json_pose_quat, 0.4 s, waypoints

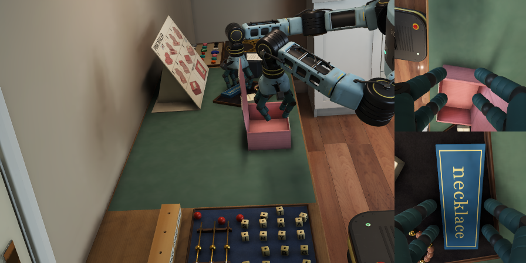R 627 -306 825, 0 -1 -100, 78 -63 1, 56, tips 18 -36 131, 19 36 131, -19 36 131, -19 -36 131. L 502 254 976, 0 -21 -98, 99 15 -3, 32, tips 18 24 131, 19 -24 131, -19 -24 131, -19 24 131. Base. Camera 536 1602 1640, 13 -88 -46, -99 -9 -11
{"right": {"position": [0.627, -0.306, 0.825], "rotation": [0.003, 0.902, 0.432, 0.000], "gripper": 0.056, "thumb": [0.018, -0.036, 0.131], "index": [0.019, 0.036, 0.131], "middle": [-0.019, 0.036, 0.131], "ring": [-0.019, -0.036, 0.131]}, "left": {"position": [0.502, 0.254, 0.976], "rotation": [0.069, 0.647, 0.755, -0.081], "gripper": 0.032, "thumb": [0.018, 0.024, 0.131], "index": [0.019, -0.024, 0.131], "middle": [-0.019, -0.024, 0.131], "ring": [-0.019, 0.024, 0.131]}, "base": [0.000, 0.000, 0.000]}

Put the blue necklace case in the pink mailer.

{"right": {"gripper": 0.039, "thumb": [0.018, -0.026, 0.130], "index": [0.019, 0.025, 0.130], "middle": [-0.019, 0.024, 0.130], "ring": [-0.019, -0.024, 0.130]}}
